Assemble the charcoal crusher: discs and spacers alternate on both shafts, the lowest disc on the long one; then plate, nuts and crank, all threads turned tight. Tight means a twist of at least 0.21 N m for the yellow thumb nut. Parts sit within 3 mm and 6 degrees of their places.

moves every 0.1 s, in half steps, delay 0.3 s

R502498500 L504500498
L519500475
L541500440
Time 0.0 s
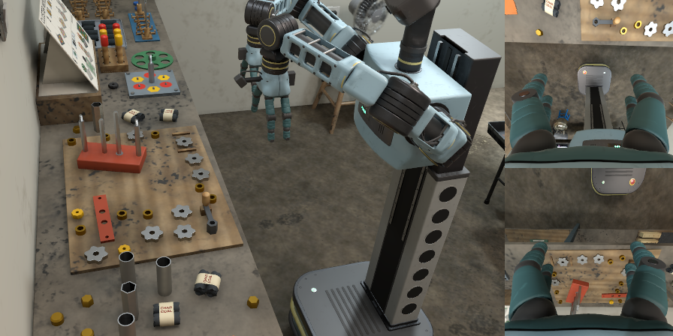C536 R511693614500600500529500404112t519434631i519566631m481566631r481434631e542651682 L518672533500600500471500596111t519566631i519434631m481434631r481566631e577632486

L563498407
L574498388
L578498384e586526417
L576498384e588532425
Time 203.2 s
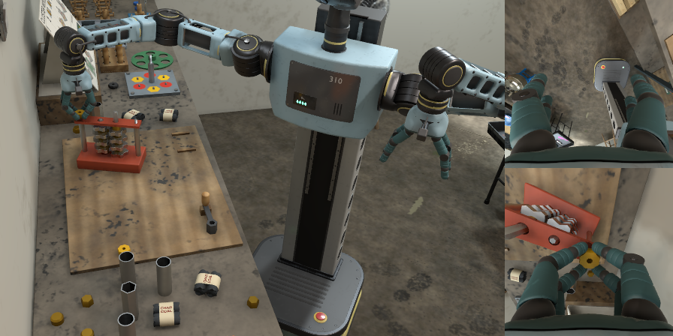C536 R385717605500600500406500465005t519491630i519512630m481512630r481490630e445667652 L597672498500600500408500540111t519566631i519434631m481434631r481566631e659648529

Ri501492497m501492497r501508497
Rt500503499i501492497m501492497r501508497
R504500502i501492497m501491497r501508497
R504498500i501492497m501491496r501508496
R502498498i501492497m501492496r501508496
R500496500i501492497m501491496r501508497
R502496502i501492497m501492497r501508497
R502498504t499502499i501493497m501493497r501508497
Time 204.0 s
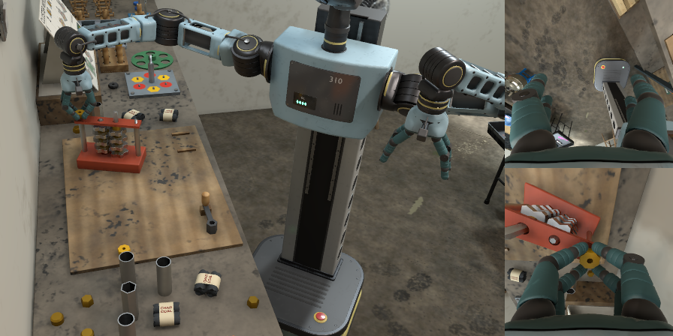C536 R385717605500600500406500465004t519492630i519512630m481512630r481490630e445667652 L597672498500600500408500540111t519566631i519434631m481434631r481566631e659648529

R504500504i501495498m501495498r501506498
R502502504i501495498m501495498r501506498
R502504502i501495499m501495498r501506498
R502504502i501493498m501493498r501507498
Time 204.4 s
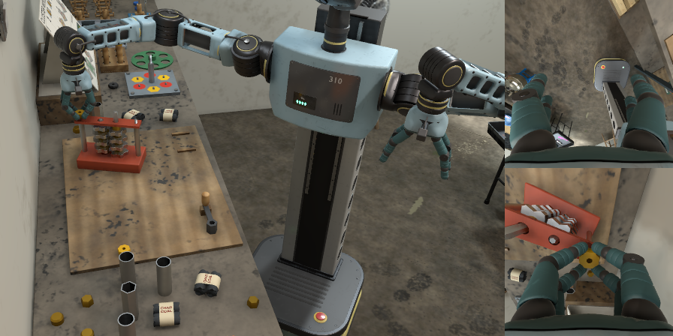C536 R385717605500600500406500465004t519491630i519511630m481511630r481489630e445667652 L597672498500600500408500540111t519566631i519434631m481434631r481566631e659648529

Rt500503499i501492497m501492497r501508497
Ri501491497m501491497r501509497
Ri501492497m501491496r501508496
Ri501492497m501492496r501508496
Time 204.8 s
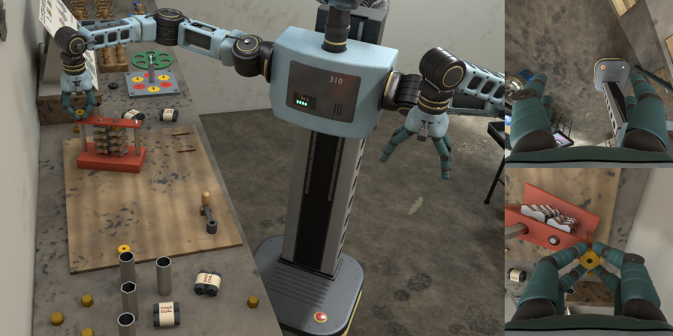C536 R385717605500600500406500465004t518491630i519512630m481512630r481490630e445667652 L597672498500600500408500540111t519566631i519434631m481434631r481566631e659648529

Ri501492497m501492497r501508497
R500502502i501492497m501492497r501508497
R500500502
R502498504i501492497m501492497r501508497
R502500504i501492497m501492497r501509497
R502502504i501492497m501492497r501509497
R502504502i501492497m501492497r501509497
Ri501492497m501492497r501509497
R500504504i501492497m501492497r501508497
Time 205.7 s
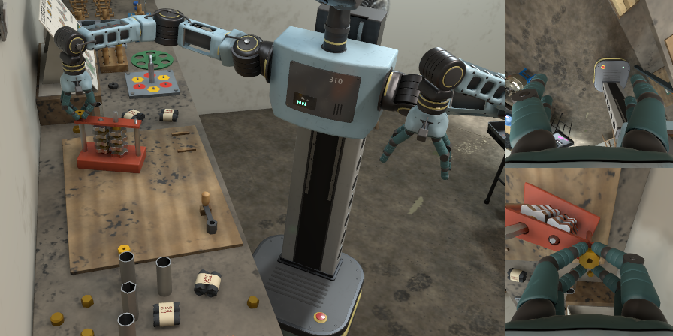C536 R385717605500600500407500465004t519491630i519511630m481511630r481490630e445667652 L597672498500600500408500540111t519566631i519434631m481434631r481566631e659648529

R502500504i501492497m501492497r501508497
Ri501492497m501492496r501508496
R502502502i501492497m501492496r501508496
Ri501492497m501492496r501508496
R502504502i501492497m501492497r501508497
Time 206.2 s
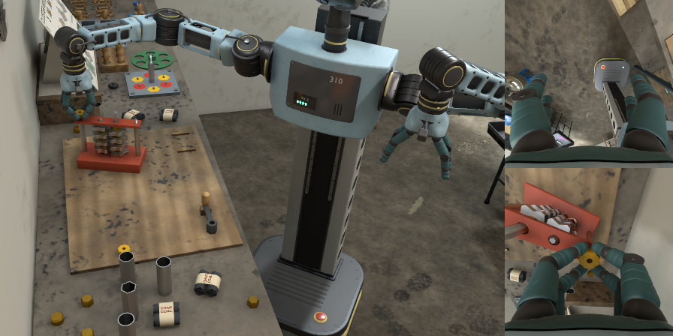C536 R385717605500600500406500465004t519491630i519511630m481511630r481490630e445667652 L597672498500600500408500540111t519566631i519434631m481434631r481566631e659648529

Ri501492497m501492497r501508497
R504502504i501492497m501492497r501508497
R504500504i501492497m501492497r501508497
R502500502i501492497m501492497r501508497
R502502502i501492497m501492497r501508497
Ri502492497m501492497r502508497
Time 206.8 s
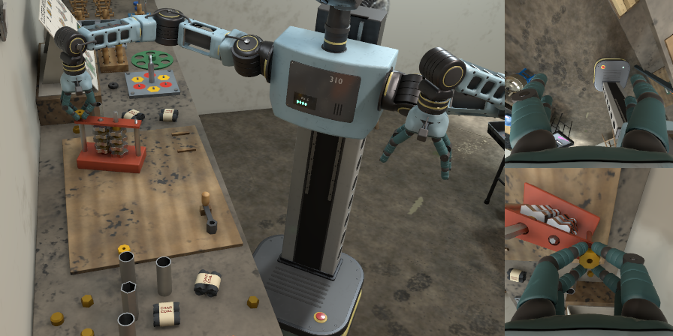C536 R385717605500600500406500465004t519492630i519511630m481511630r481490630e445667652 L597672498500600500408500540111t519566631i519434631m481434631r481566631e659648529

Ri502492497m502492497r502508497
R502504502i502492497m502492497r502508497
R506502502i502492497m502492497r502508497
R504500502i502492497m502492497r502508497
R502500500i502492497m502492497r502508497
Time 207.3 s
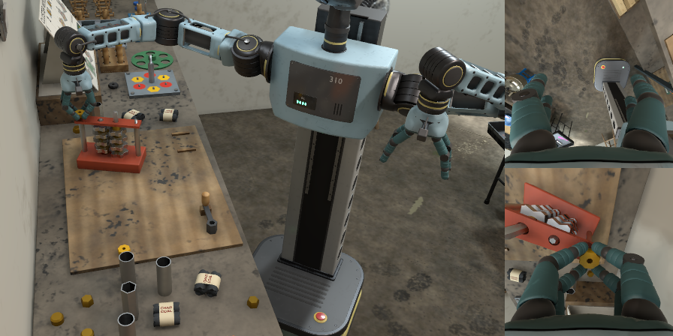C536 R385717605500600500406500465004t519492630i519511630m481511630r481490630e445667652 L597672498500600500408500540111t519566631i519434631m481434631r481566631e659648529

Ri502492497m502491496r502508497
R502502500i502492497m502491496r502508497
Ri502492497m502491496r502508497
Ri502492497m502492497r502508497
R506500498i502492497m502492497r502508497
Ri502492497m502492497r502508497
